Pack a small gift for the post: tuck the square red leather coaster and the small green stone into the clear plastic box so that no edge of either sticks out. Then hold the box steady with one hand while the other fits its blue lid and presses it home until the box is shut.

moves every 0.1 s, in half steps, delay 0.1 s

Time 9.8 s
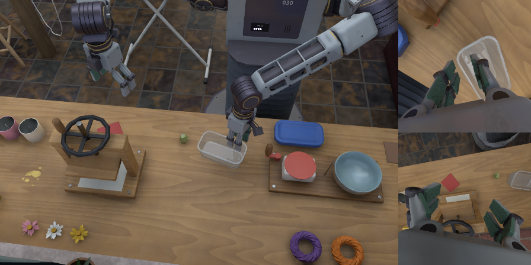C558 R432690417500600500581500442100e431646518 L527746401496600494442493419036e617653440

R437490514501558503500 L551434508502490501500e542466519
R442494512499554502500 L572448510503488499517
R454510510499544502500 L590466514503484499500
R465532509499532502500 L601482514503480499527
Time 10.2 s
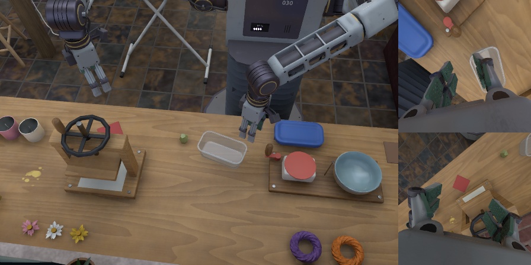C558 R418689419500600500550500413097e431646519 L539733402497600494449493414052e627645444

R482566505502518501500 L607494515503480497500e578484522
R495594502 L609498516505480498533e576488525
R501606503499500502500 L607500515505480498500e577492528
R503608503 L607500515503478497526e577496530
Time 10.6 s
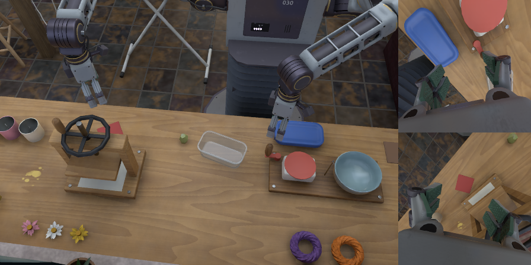C558 R414706420500600501539501408097e428650520 L561732405498600496462496408090e646641450

R503604503 L606498517503478497500e575500533
R503606503 L607498515503480499510e575504538
R503608503 L610498514503480497500e574508540
R503602503 L605498516503480497500e571514538
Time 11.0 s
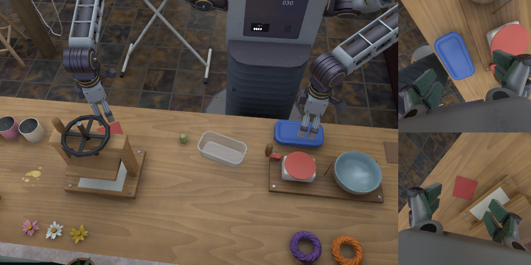C558 R415731420500600501539501408097e424658520 L584732408499600498477497403112e664640458

R503584503 L584500513503484497500e563524526
R501558503 L559500509503490497500e550532511
R502528501 L535500505503494499500
R501506503
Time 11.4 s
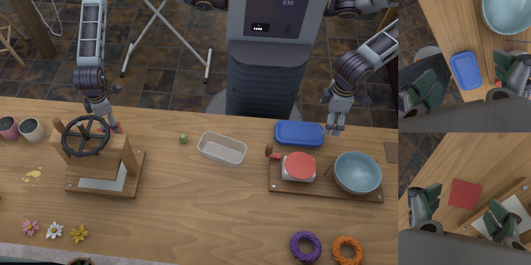C558 R415748420500600501539501408097e422663518 L600732410499600500487500401112e679645465

hold
hold
hold
hold
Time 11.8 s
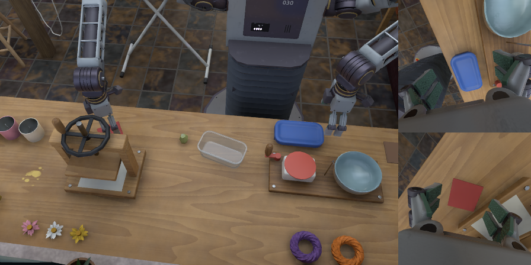C558 R414748420500600500539500408097e421663518 L600732410500600500488500401112e681646466

R504494502 L504496502
R505492502 L505496502
R505492504
hold
hold
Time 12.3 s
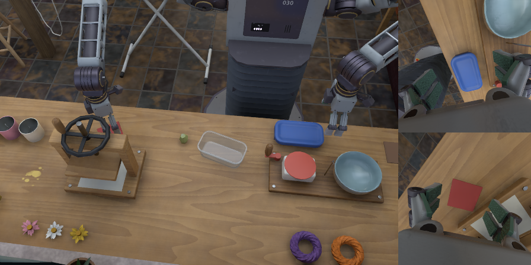C558 R415747420500600500539500408098e421663518 L601732410500600500488500401112e681646466

R501500503
R504510502
R505524502
R505542504500498500500
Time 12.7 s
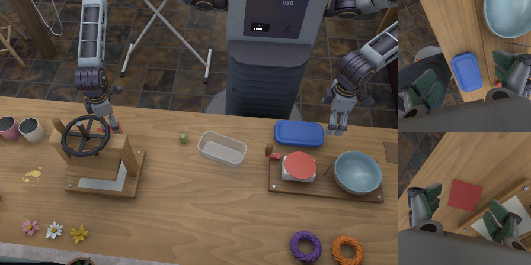C558 R415749420500600500539500408097e421663518 L601732410500600500488500401112e681646466

R505554504
R505548502
R504536502
R503522503
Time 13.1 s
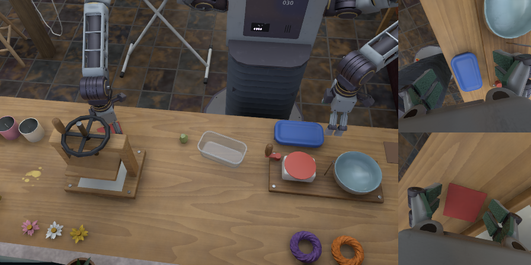C558 R416759420500600501540501408097e421666515 L601732410500600500488500401112e681646466

R501514503
hold
hold
R501500503
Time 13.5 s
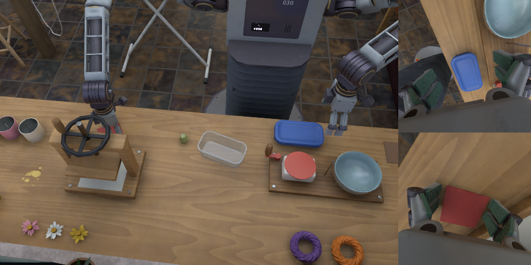C558 R416763420500600500540500408098e420667514 L601732410500600500488500401112e681646466

hold
hold
R501496503
R501490503500500500490
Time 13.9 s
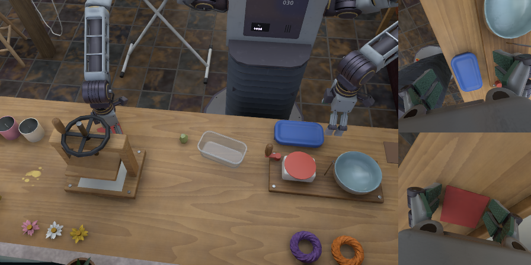C558 R416763420500600500540500408098e420667514 L601732410500600500488500401112e681646466

R501490503500500500480
hold
R503498503
R503496503
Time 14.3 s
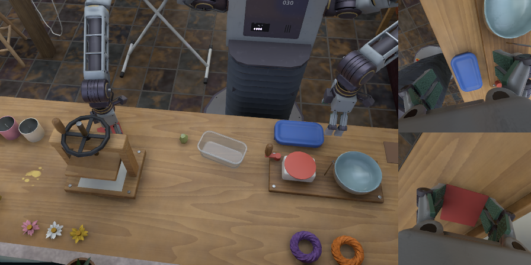C558 R416762420500600500540500408085e420667515 L601732410500600500488500401112e681646466

R503484503
R504464502502500501490
R504436502
R504414502500502500500
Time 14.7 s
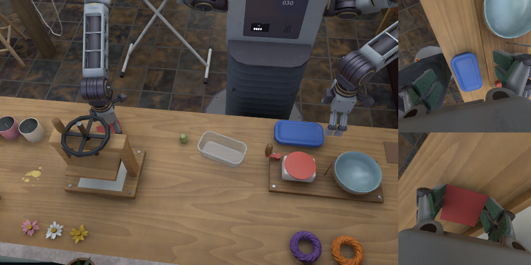C558 R416757420500600500540500408085e421666515 L601732410500600500488500401112e681646466

R506400501500504500500
R509394500500508500500
R510390498500508500500
R510388498500508500500
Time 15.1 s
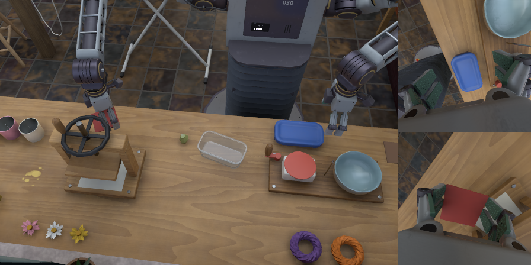C558 R417736420500600500536500407084e422661519 L601732410500600500488500401112e681646466

R510390498502510501500
R510392498502510501500
R512390499500508500500
R512390499500508500500
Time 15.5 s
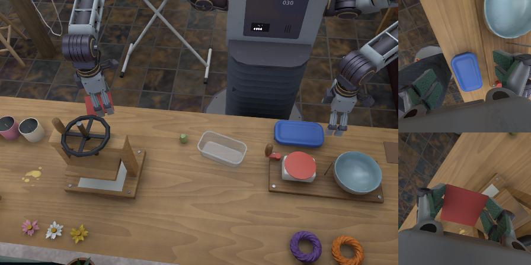C558 R419713419500600500530500405084e426653520 L601732410500600500488500401112e681646466

R511392500500510500500
R512396499500512500500
R519412496500520500500
R528434491500528500500
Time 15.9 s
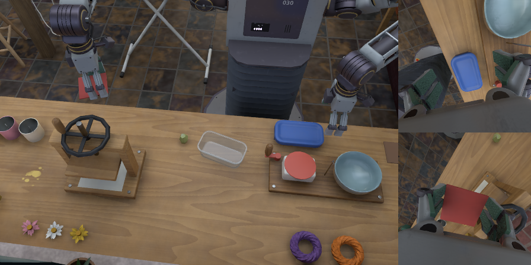C558 R421690419500600500522500402084e432645519 L601732410500600500488500401112e681646466

R540460485500540500500
R549480483500550500500
R552492482500556500500e520486476
R554496482500558500500e513494475
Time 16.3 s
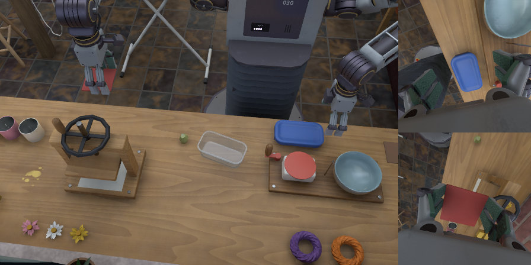C558 R430683415500600500489500401084e438639515 L601732410500600500488500401112e681646466

R554498482500560500500e509500475
R555496481500560500500e505504474 L501496503
R555496481498558499500e504504471
R555496481498558499500e504506471
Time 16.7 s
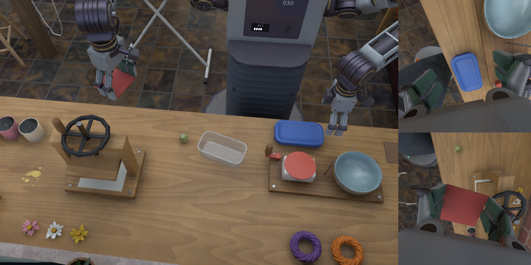C558 R441683410500600501446500416084e440638511 L601732410500600500488500401112e681646466

R556498483498558499500e510500472
R554502482500558500500e509504469
R551512483500556500500e499514467
R549532484500554500500e496516470
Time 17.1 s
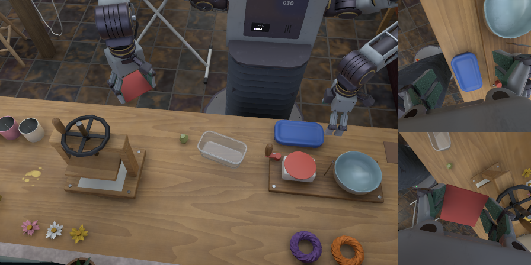C558 R453684406500600501416500446084e441638506 L601732410500600500488500401112e681646466

R544556485498550499500e491524472
R541576486498546499500e494522473
R541588487499544497500e493526471
R541592487498544499500e492528468
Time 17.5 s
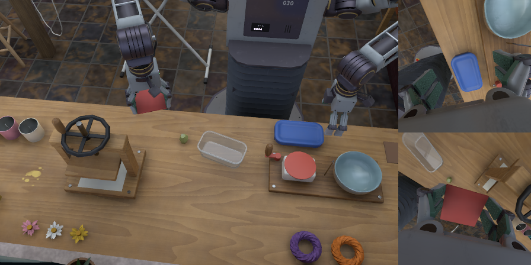C558 R462698402500600501402500481084e440643501 L601732410500600500488500401112e681646466

R539596487498542499500e500522465
R539596487498542499500e502524461
R539594487500542500500e501530459
R538590488498540499500e506524457
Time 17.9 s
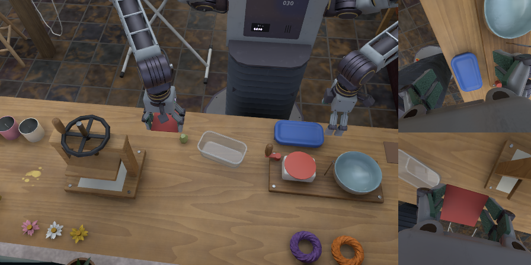C558 R471720398500600501401500514084e439648494 L601732410500600500488500401112e681646466

R532576492498534499500e506524463
R522552495498524499500e499528473
R510524498498512499500e497522483
R504504502
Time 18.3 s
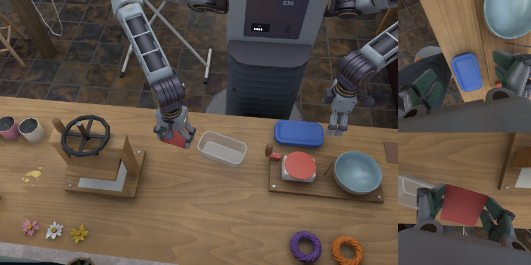C558 R477735396500600500406500535084e439653487 L601732410500600500488500401112e681646466

hold
hold
hold
hold
R499498502
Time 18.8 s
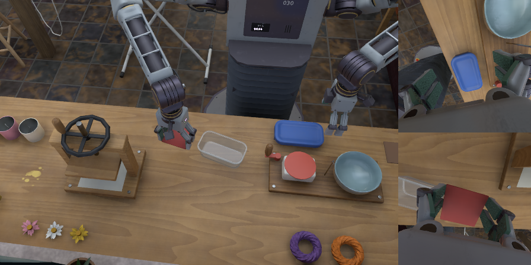C558 R477735396501600500407501536084e439654487 L601732410500600500488500401112e681646466

R497498501
hold
hold
hold
R517496501494502504500
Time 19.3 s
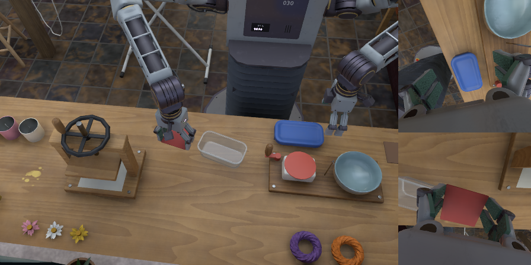C558 R476735396501600500407501536084e439654487 L601732410500600500488500401112e681646466

R535496500486502507500
R562496499473502512500e509486500
R582496497462504516500e505500494
R596494495455504517500e514500484
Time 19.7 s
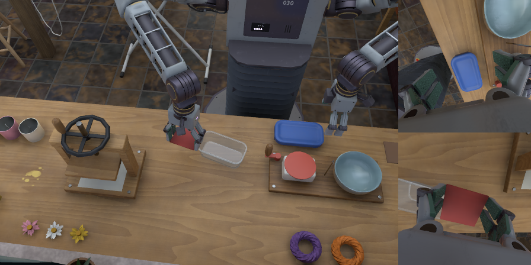C558 R486735395494599486407499538084e440651488 L601732410500600500488500401112e681646466

R599496494455502517500e522502470
R596498495457502518500e528506456
R589502496458504516500e537512446
R566518499469502510500e531520450
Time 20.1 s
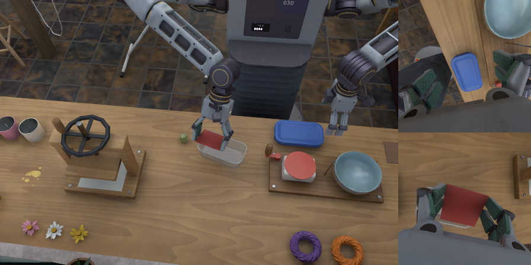C558 R507735394479587455408499540084e444651482 L601732410500600500488500401112e681646466

R540536503482500505500e525522459
R518548504490500502500e516520468
R504550506e511520476
R499544506e504524480
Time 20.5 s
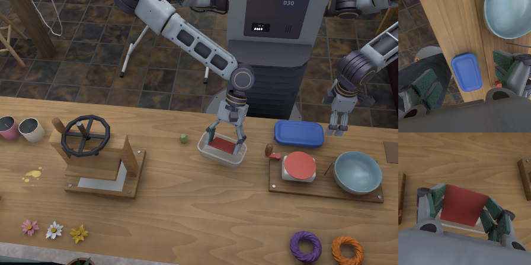C558 R515744394475580445409500541084e450655473 L601732410500600500488500401112e681646466

R498536504e501524483
R498524504e499522487
R498514504
R500508504
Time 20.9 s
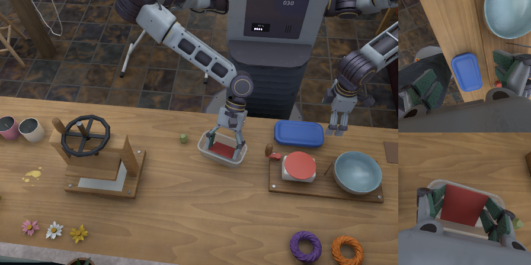C558 R514751394476580445409500541084e450659470 L601732410500600500488500401112e681646466

hold
hold
hold
R499496502500500500510
R499496502500500500507
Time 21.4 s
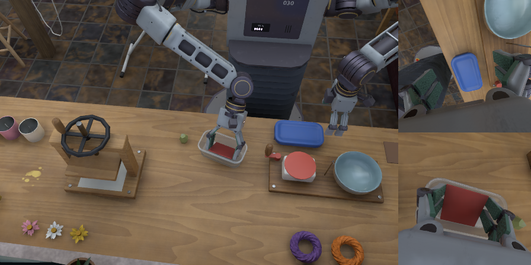C558 R515752394476580445409500541084e450660470 L601732410500600500488500401112e681646466

hold
hold
R499490502
R499478502
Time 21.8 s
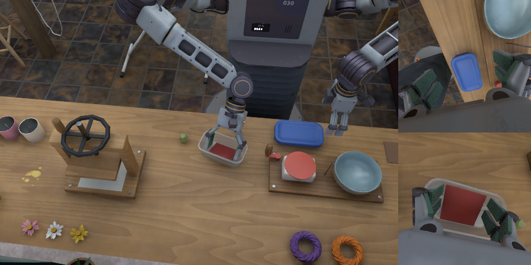C558 R515752394476580445409500541092e450660470 L601732410500600500488500401112e681646466

R499458502
R496438505503500499500
R483436510508500497491e475488532
R461450518518498493500e455504541
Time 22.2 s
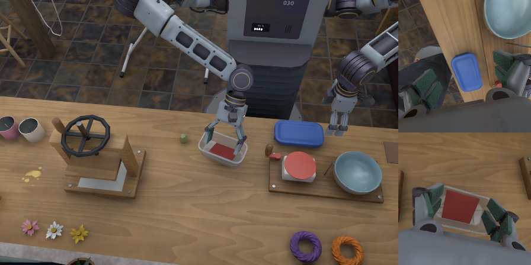C558 R514742394476581446409500541092e449657473 L601732410500600500488500401112e681646466

R433476527532498488479e438520551
R409498536543498482500e431536557
R398510542548496480491e442530557
R395510545551496479500e455522552
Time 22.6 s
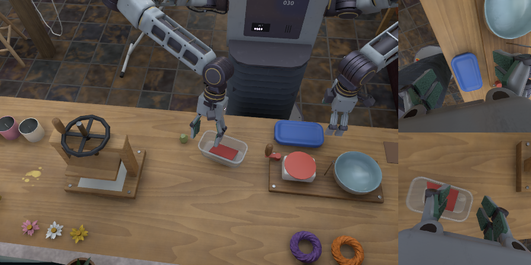C558 R498739401486594468408500539068e436660485 L601732410500600500488500401112e681646466

R407508542546496481500e467526536
R428514534537496486500e477528516
R455518522524498491500e491518500
R478518510512500497500e502502495
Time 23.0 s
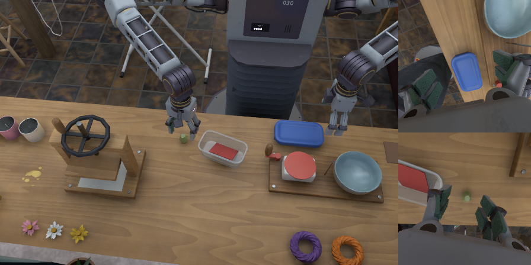C558 R481741408500600497407501536065e428666494 L601732410500600500488500401112e681646466

R494512504e509494491
R501504503
hold
hold
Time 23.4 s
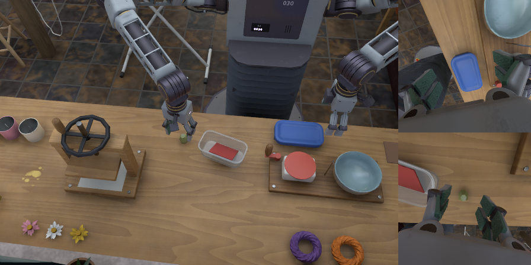C558 R479744409500600500407500536065e428666494 L601732410500600500488500401112e681646466

hold
R502506501500490500497
R504516500500480500493
R506530496500472500500e513494482
R506540496500466500500e514492478
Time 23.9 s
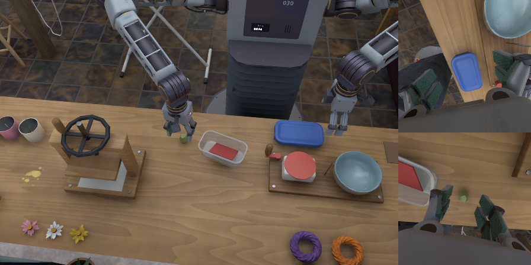C558 R479745409500600500405500531060e428666493 L601732410500600500488500401112e681646466

R504544500500476500500
R502542501500490500500
R501534503
R501524503e508500488
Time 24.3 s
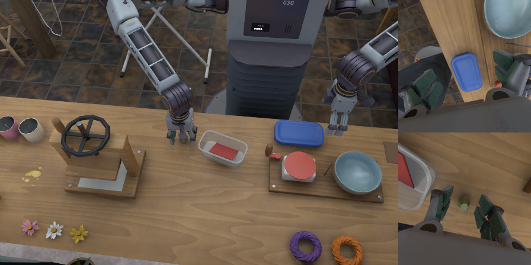C558 R480756408500600501401500512058e430666490 L601732410500600500488500401112e681646466

Re508494492
R502500501
hold
hold
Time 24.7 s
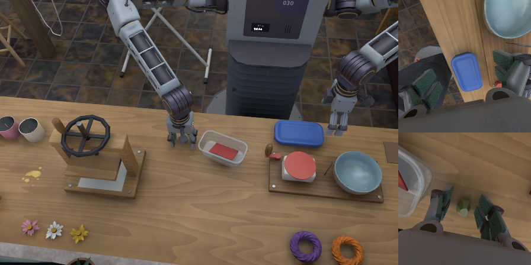C558 R480759408500600501401500512058e431666489 L601732410500600500488500401112e681646466

R499496502497500501463
hold
R501496503500500500500
R501498503
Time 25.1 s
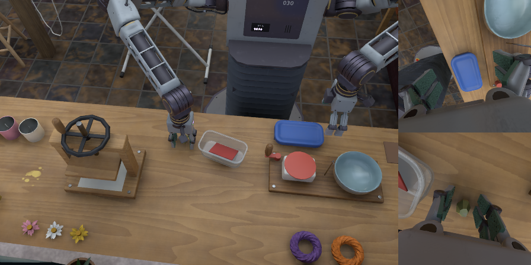C558 R480759408500600500401500512045e431666489 L601732410500600500488500401112e681646466

hold
hold
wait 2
R501488503
R501476503
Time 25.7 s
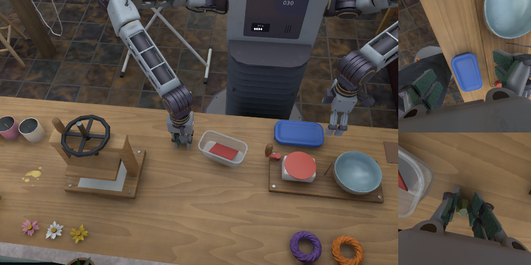C558 R480759408500600500401500512029e431666489 L601732410500600500488500401112e681646466

R501454503
R502436501
R509428500
R519430496500504500500e511482496
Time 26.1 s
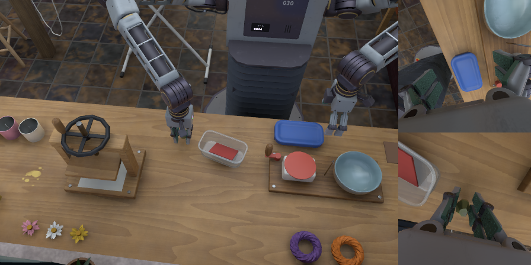C558 R480749408500600500401500512029e431663491 L601732410500600500488500401112e681646466

R539444487500508500500
R559464480502512501500
R579480474502516501500
R594486472498518499500e559480441
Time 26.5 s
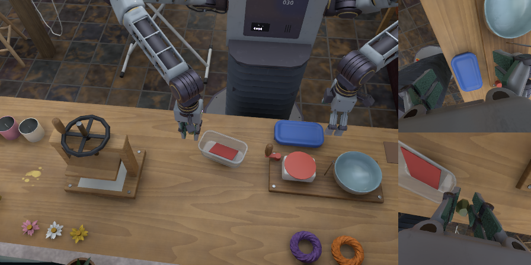C558 R490739404500600501402500519029e435658488 L601732410500600500488500401112e681646466

R598486471498520499500e561486442
R594482472498518499500e562488444
R573480478498514499500e545504454
R550484485498510499500e516530463
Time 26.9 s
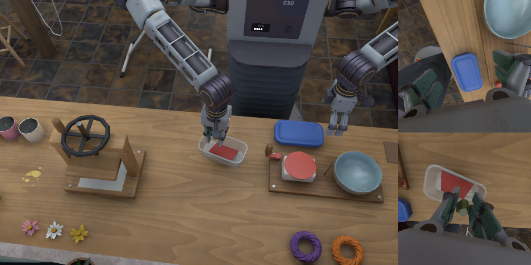C558 R511736397499600500405499532029e449653476 L601732410500600500488500401112e681646466

R525492494499506497500e502530477
Re500514489
hold
R498496504500500500500
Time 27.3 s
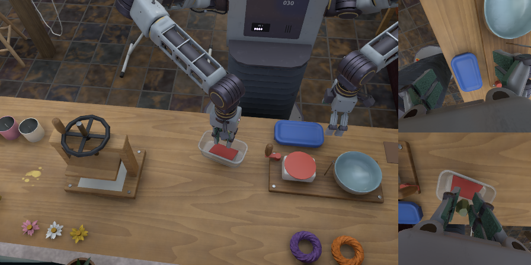C558 R515735396500600500407500536029e451657471 L601732410500600500488500401112e681646466

R499496502
R499498502495502502500
R499498502487502505500
R498498504476502509500
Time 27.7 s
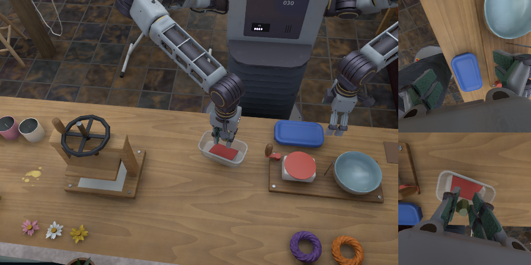C558 R515735396499600497407500537029e450657472 L601732410500600500488500401112e681646466

R500500504467502514500
R500500504462504516500e500482515
R501500503462504516500e494498508
R499502502462504516500e498498505
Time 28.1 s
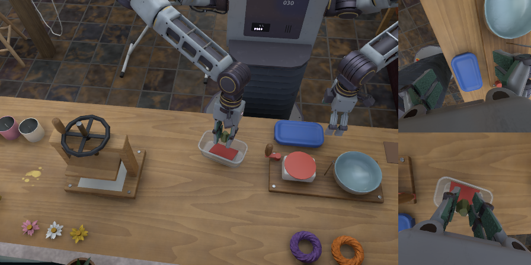C558 R515736396489596473408500539029e450652476 L601732410500600500488500401112e681646466

R499504502462504516500e501500498
R500514504470502513500e499514488
R502528505479502508500e501518483
R500538504e506516481
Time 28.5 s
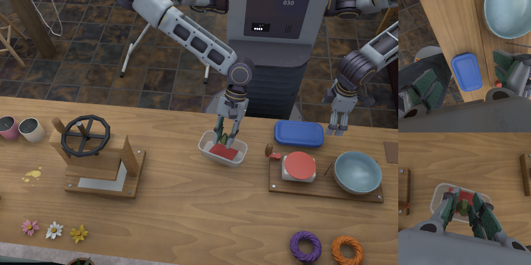C558 R515739396478585451409500541029e449653476 L601732410500600500488500401112e681646466

R500542504e509516480
R500538504500500500500e507516484
R499532506e506514487
R498520505e502512490
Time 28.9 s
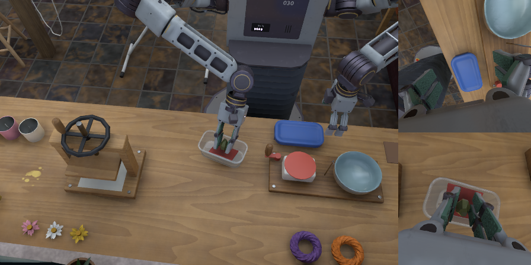C558 R515748397477583449409500541029e450656473 L601732410500600500488500401112e681646466

R498512504
hold
hold
hold
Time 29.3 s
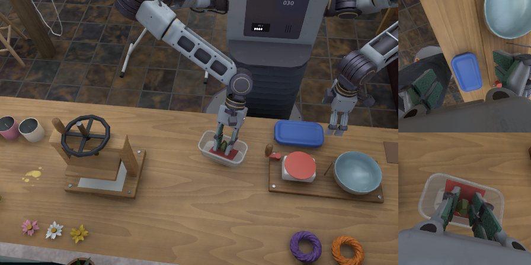C558 R515751397477583449409500541029e450657471 L601732410500600500488500401112e681646466

R499498502500500500515
hold
hold
hold
R501494503 L497498503
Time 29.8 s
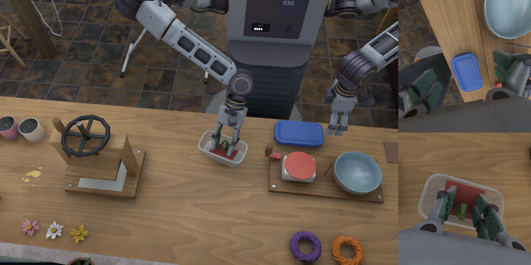C558 R515751397477583449409500541045e450657471 L601732410500600500488500401112e681646466

R501484503 L481506504e489508480
R499470502 L462514507e482522461
R497450501500498500500 L437526509e469532442
R497436503500496500519 L418534512e456538432
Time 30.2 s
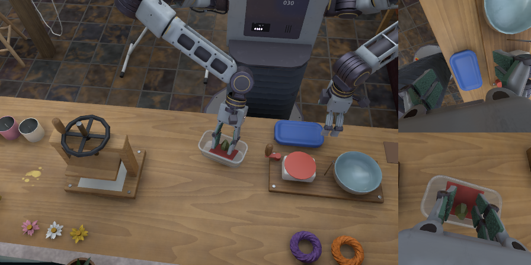C558 R515748397477583449409500541045e450656472 L597734410500600500488500401112e679648462

R491442505498484499500 L427530511e455528445
R486460507496470498540 L448520509e462512463
R481480509496456498539 L473506506e477502483
R477494512495446498539 Le490502493
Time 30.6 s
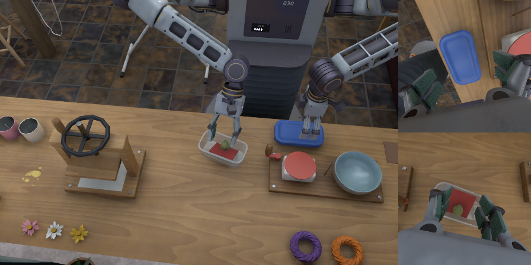C558 R514737398484583446404501530070e443654481 L582740412500600500488500401112e671653451

R475500511495442498500 L499498502
R476498509494444499510e448524567 L499498502500500500500
R480500511494450499500e472500558
R484498511496456498500e481494546
